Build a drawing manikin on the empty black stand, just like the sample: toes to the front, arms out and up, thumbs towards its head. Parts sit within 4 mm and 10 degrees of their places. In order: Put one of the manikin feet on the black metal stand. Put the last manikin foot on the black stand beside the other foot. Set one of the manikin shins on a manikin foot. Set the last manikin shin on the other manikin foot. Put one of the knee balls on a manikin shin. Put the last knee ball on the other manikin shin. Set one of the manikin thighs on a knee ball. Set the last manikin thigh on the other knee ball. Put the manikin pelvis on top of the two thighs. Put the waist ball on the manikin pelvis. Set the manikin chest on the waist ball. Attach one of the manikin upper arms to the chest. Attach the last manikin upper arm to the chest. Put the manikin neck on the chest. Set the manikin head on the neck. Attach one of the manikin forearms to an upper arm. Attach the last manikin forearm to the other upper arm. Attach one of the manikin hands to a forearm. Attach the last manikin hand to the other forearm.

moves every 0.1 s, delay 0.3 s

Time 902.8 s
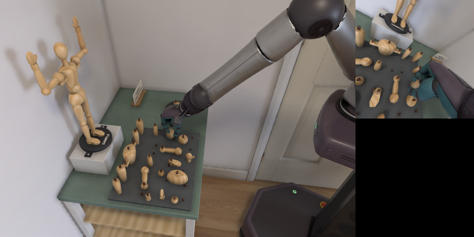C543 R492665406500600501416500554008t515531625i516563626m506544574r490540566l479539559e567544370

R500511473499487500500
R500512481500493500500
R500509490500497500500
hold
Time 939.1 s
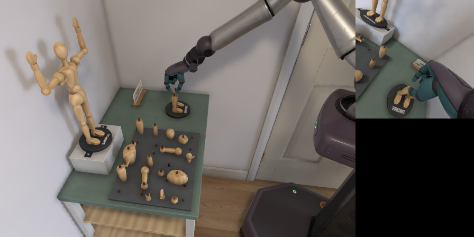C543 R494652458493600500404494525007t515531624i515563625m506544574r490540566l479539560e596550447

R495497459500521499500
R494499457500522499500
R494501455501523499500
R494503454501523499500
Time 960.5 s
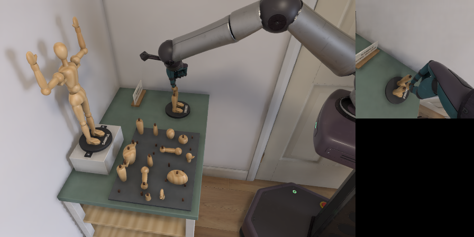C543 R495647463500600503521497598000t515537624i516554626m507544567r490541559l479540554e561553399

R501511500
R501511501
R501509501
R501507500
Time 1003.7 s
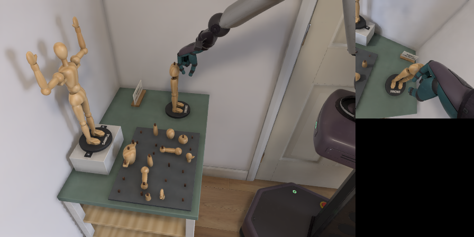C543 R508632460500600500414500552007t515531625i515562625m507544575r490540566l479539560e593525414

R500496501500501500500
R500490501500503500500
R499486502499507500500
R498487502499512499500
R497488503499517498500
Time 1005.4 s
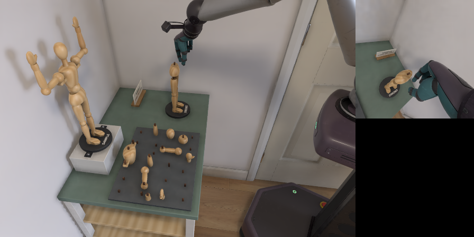C543 R503621465502600493467507594007t515531625i515562625m507544575r490540566l479539560e578531392

R494494508498521500500
R494494507498520500500
R494495507498518500500
R494498507499514500500
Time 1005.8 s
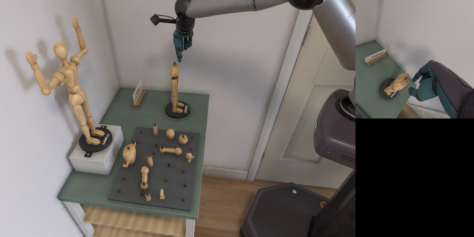C543 R500618468500600491493509599007t515531625i515562625m507544575r490540566l479539560e571537391

R494501508499509500500
R495502507
hold
hold
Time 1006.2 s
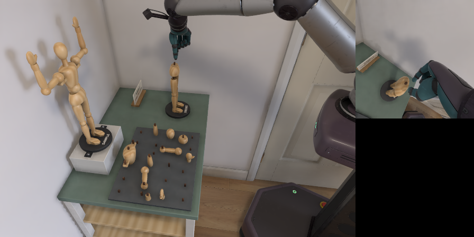C543 R497617470498599489515511598007t515531625i515562625m507544575r490540566l479539560e566544394

hold
R501505502499498500500
R501512503498497500500
R501517503
R502517500
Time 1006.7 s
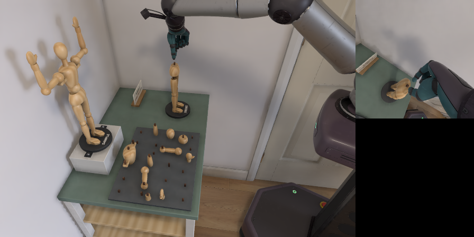C543 R496618471498599488517512598007t515531625i515562625m507544575r490540566l479539560e565547396

R501513498
R501509498
R501505499
hold
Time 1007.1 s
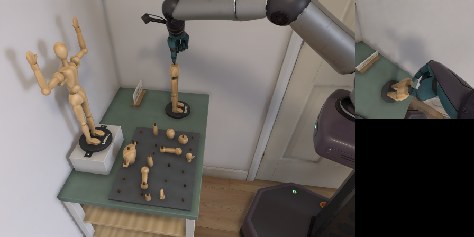C543 R496623472499599487514513598007t515531625i515562625m507544575r490540566l479539560e564548397

R502500500
Rt500506500i500495500
hold
Rt500506500i501495500
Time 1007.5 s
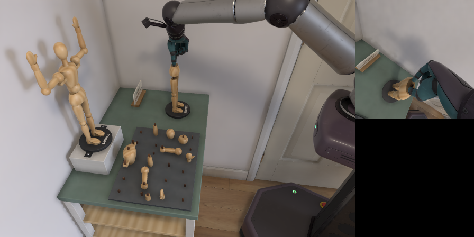C543 R496625471499599487514513598007t515531625i515562625m507544575r490540566l479539560e563549397

R501499500t500505500i501495500
R501498500501500500500t500505500i500500499
R501496499503500500500i500501500
R501493497505501500500t500505498i501494498m500500499r500500499l500500499
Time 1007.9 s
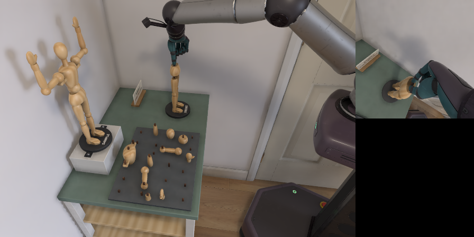C543 R496625471498599487514513598000t515536625i516558626m507544575r490540566l479539560e563549397

R501490495508502499500t501506497i502489497m500500497r500500497l500500497
R501488493510502499500
R500487493510503499500t501507498m500500497r500500497l501500497
R500488493509503499500t501508498i501493498m500500497r500500497
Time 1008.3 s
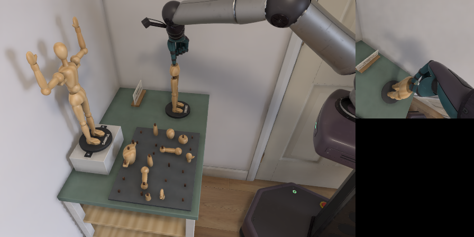C543 R496625471499599490515511598000t515540625i516558626m507544574r490540566l479539560e563549395

R501492496506502499500m500500497l500500498
Rm500500497r499500497l500500498
R502498500
Rm500500497r500501498l500501498
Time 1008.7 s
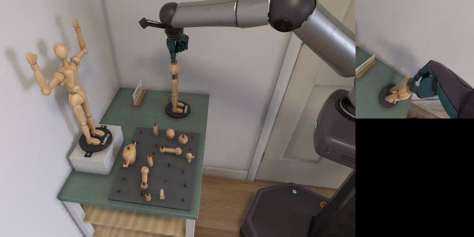C543 R495620469500600501518499598000t515538625i517555625m507544570r491540562l479539556e563548388

hold
R501499500
R500503499500504499500m500501499r499501499l500501499
R500506498499508497500
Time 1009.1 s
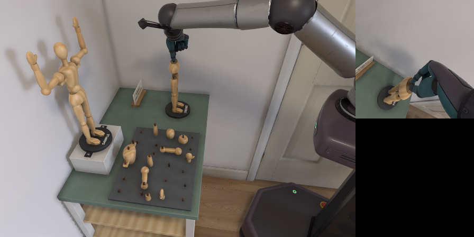C543 R495620469500600504518496598000t515539625i517556626m507544567r490540559l479540554e562549387

R500509499
R501508500
R502507500500501500500
R501505500
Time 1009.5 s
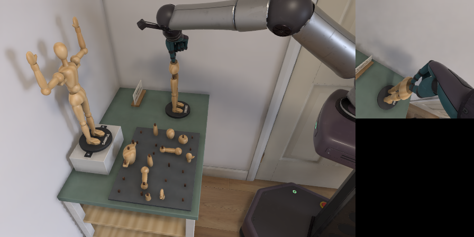C543 R495621468502600504523496597000t515539625i517556626m507545565r490542558l478541552e561551387

R501505500
R501505500
hold
hold
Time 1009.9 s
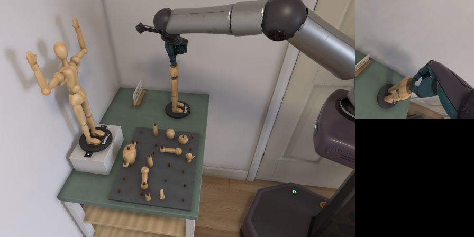C543 R495624468503600503526496597000t515539625i517556626m507545565r490542558l478541552e560553388

hold
R502502500
R502504500
R502505500
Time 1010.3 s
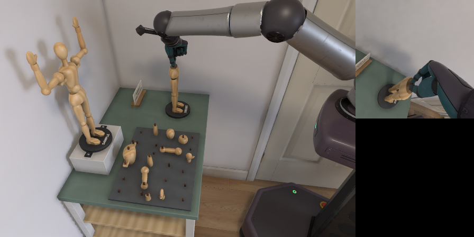C543 R495625468503600503526496597000t515539625i517556626m507545565r490542558l478541552e559554388

R501504501t501506498i500494498
Rt500502499i500498499
Rt500499500i500501500
R502499500t500497500i500503500
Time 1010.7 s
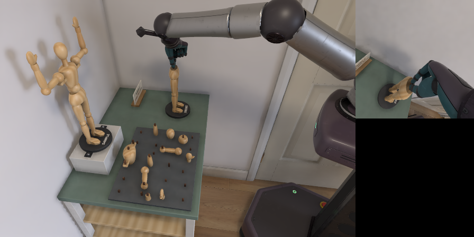C543 R495627468503600503525496597000t515539625i517556626m507545565r490542558l478541552e559554388

Rt500495500i500505500
Rt500493500i499507500m500500502r500500502l501498502
Rt500495500i499504500m500497505l501498503
Rm500498505r500499506l500499505
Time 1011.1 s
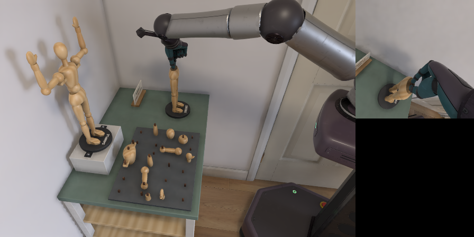C543 R495627468503600503526496597000t515536625i516558625m507545565r490542558l478541552e559555388

Rm500500502l500500504
Rm500500502r500499505l500500503
Rr500500502
Rm499499503r500500502l501500501
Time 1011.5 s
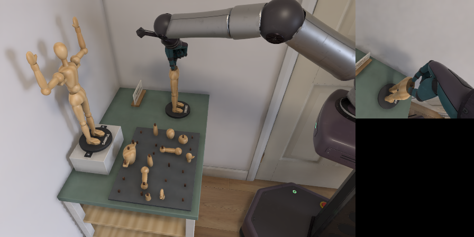C543 R495627468503600503525496597007t515531625i516563625m507543570r490541562l478539557e559555388

Rm499500502
Rm500501502l500500501
hold
R501495500m500501502
R501491500
R501486500
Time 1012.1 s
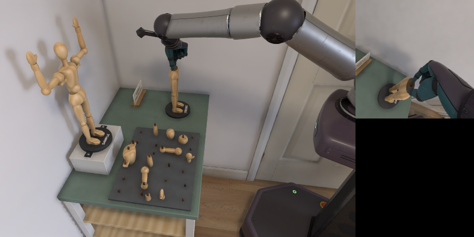C543 R495627468503600503526496597007t515530625i516563625m506543573r490540566l479539559e559555388

R502484498
R504487488
R506494475500499500500
R507508462499497501500
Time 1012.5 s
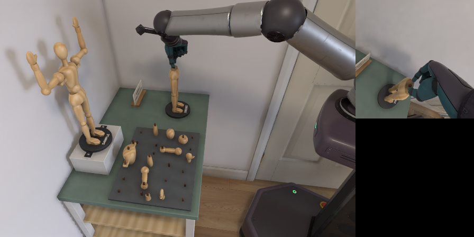C543 R495624468503600503526496597008t515530625i516563625m506544575r490541566l478539560e559554388

R508521454499496501500
R509530451499496501500
R509534451499496501500
R509536453499496501500
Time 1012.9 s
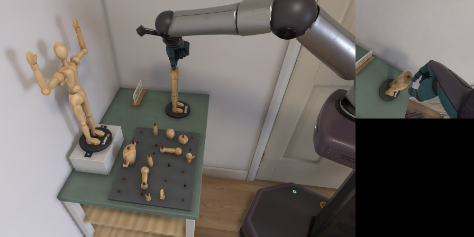C543 R496624458502600503523497597008t515530625i516563625m506544575r490541566l478539560e562550382

R509537455499496500500
R509539456499496500500
R508541458499496500500
R508543460499496501500
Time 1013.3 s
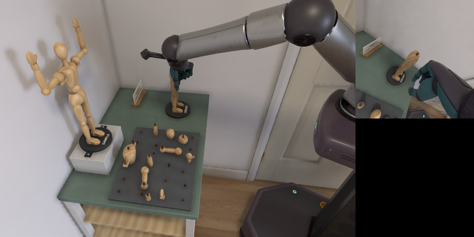C543 R499636440501600502518498598008t515530625i516563625m506544575r490541566l478539560e564548370

R508545462499496501500
R507544467499496501500
R506542474499496501500
R504534484
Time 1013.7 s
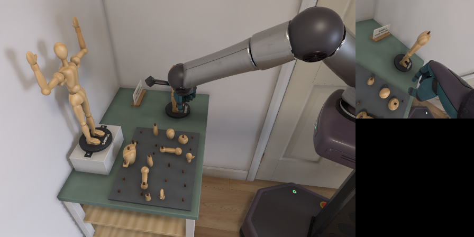C543 R501652425501600501513499599008t515530625i516563625m506544575r490541566l478539560e565551360

R502526491
R502514497
R502506499
hold
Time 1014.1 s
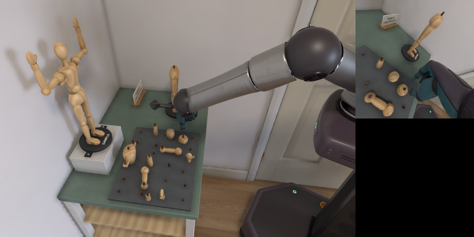C543 R503666416500600500509500600008t515530625i516563625m506544575r490541566l478539560e563558354

hold
hold
R501505501
R501511501
R501516501
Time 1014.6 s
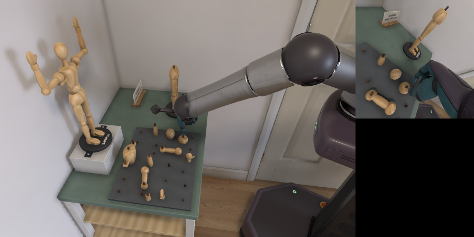C543 R503669416500600500509500600008t515530625i516563625m506544575r490541566l478539560e562561353

R501516500
R501513500
R501509500
R501505500
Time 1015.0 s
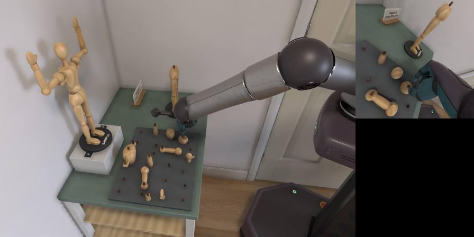C543 R503673416500600500509500600008t515530625i516563625m506544575r490541566l478539560e561563353

hold
hold
Rt500506500i500495500
hold
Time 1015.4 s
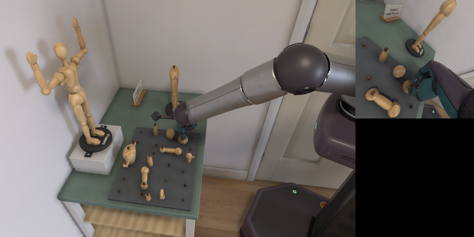C543 R503677416500600500509500600008t515530625i516563625m506544575r490541566l478539560e560566353

Rt500506500i500494500
Rt500506500i501494500
Rt500504500i501494500
R501499500t500503499i501494499
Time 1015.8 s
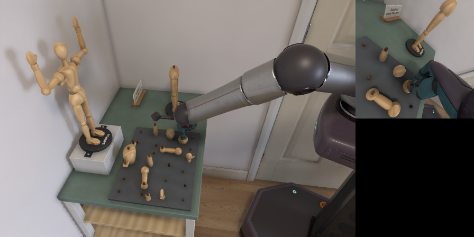C543 R503677416500600500509500600001t515535625i516559626m506544575r490541566l478539560e560566353

R501498500t501506497i501494497m500500498r500500498l501500499
R501495500t501507497i501494497m500500497r500500497l501500497
R501491500t501509498i501494498m500500497
R501486501t501508498i501493498m500500497r500500497l501500497
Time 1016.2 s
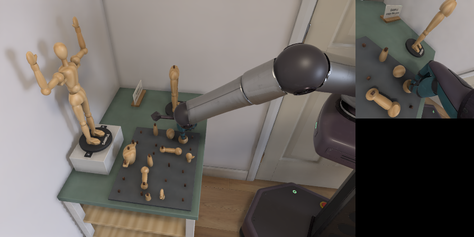C543 R503677416500600500509500600000t515537625i516555626m506544575r490541566l478539560e560566353

R501481501m500500497r500500497
R502477501
R502477500m500500497r500501498l500501498
R501483500
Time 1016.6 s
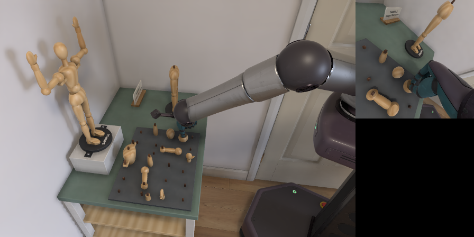C543 R503673416500600500509500600000t515538624i516555626m506544570r490540562l479539556e561564353

hold
hold
hold
R501490502
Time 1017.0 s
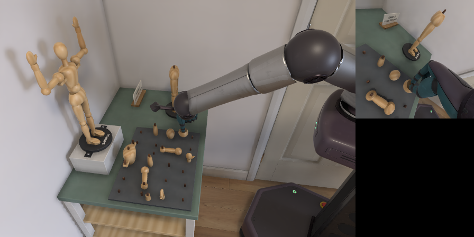C543 R503666416500600500509500600000t515539624i516555626m506544567r490541560l479540554e563559353

R501480505
R500467512500501500500
R498460519500502500500
R497455527500503500500
R496454532500503500500
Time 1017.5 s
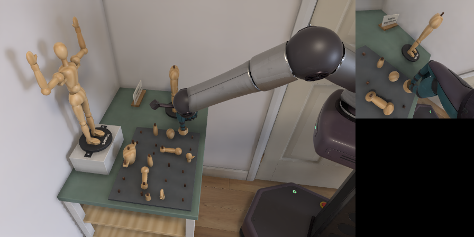C543 R503663416500600500509500600000t515538624i516555626m506544567r490541560l479540554e564557353

R496454535501503500500
R496455537501503500500
R495456539501503501500
R495458541500503501500
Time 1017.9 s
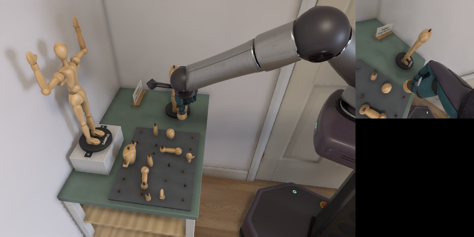C543 R502648425500600500512500599000t515539624i516555626m506544567r490541560l479540554e566549359

R495459541500503501500
R495461542501503500500
R495462544501503500500
R495464545501503500500
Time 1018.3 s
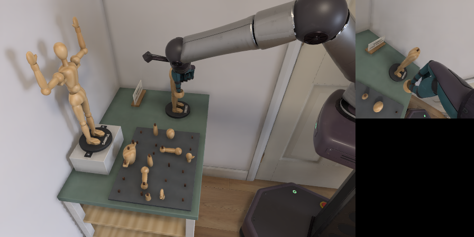C543 R499633439499600501516499599000t515539624i516555626m506544567r490541560l479540554e567545368

R495469544500503501500
R496475540500503501500
R497487531
R498497522
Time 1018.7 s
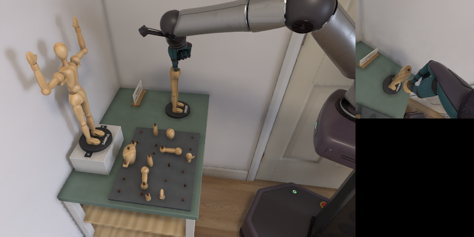C543 R497619455500600502520498598000t515539624i516555626m506544567r490541560l479540554e566544378

hold
R501501505501500500500
hold
hold
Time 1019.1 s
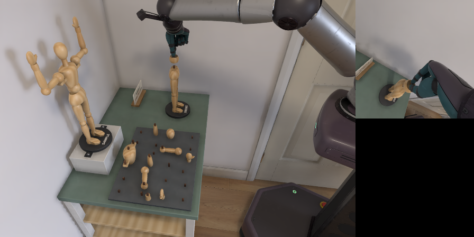C543 R495613467499600502522499597000t515539624i516555626m506544567r490541560l479540554e564547387

hold
R502503501
R502507501499500501500
R501510500
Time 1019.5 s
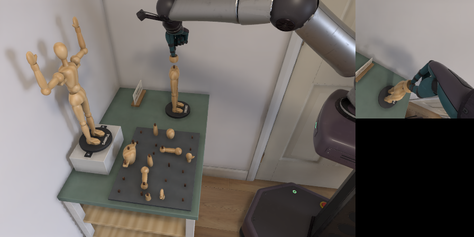C543 R495614468499600503522498597000t515539624i516555626m506544567r490541560l479540554e563547388

R501510500
R502508500
R502507500
R502506500
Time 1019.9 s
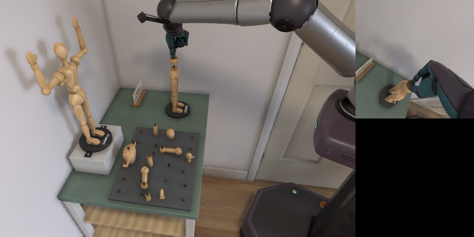C543 R495616468499600502522499597000t515539624i516555626m506544567r490541560l479540554e563548388

R501505500
R501503500
hold
hold
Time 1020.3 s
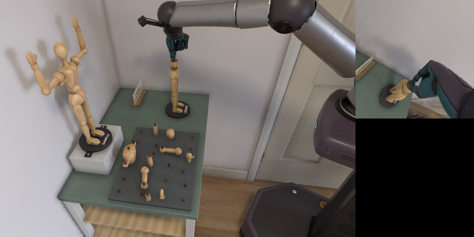C543 R495619468499600502522499597000t515539624i516555626m506544567r490541560l479540554e562549388

hold
R502501501
R502504501
R502505501500498500500
R501504500500496500500t501505499i501494498m500500499r500501499
Rt500502500i500498500r500500499
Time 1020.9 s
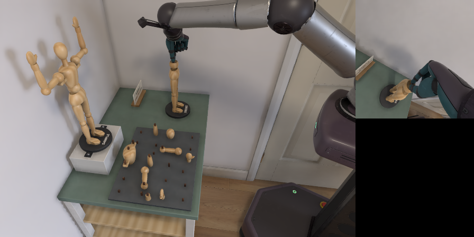C543 R495620468499600502522499597000t515539624i516555626m506544567r490541560l479540554e562549388

Rt500499500i500501500m500500501r500499500
R502500500t500497500i500503500m500500501r500500501
Rt500495499i499505499
Rt500492499i499508499m500500502r500500502l500500502
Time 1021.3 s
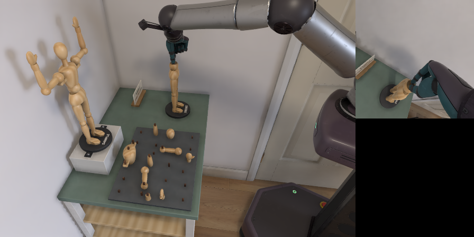C543 R495622468499600502519499598000t515538625i516556626m506544567r490542559l479540554e562549387

Rt500492499i499508499l500498503
Rt500497500i499506500m500501503r500500502
Rm500500502r500500502l501499502
Rt500502501i500499501m500500502r500500502l501500502
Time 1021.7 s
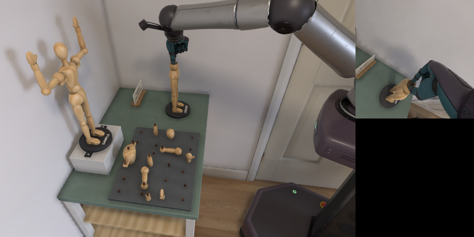C543 R495622468499600502519499598004t515533624i516560625m506544568r490541561l479540554e562549387

Ri500497500m500500502r500500502
Rm500500502r500500502
Rm500500502l500501501
Rr500499501
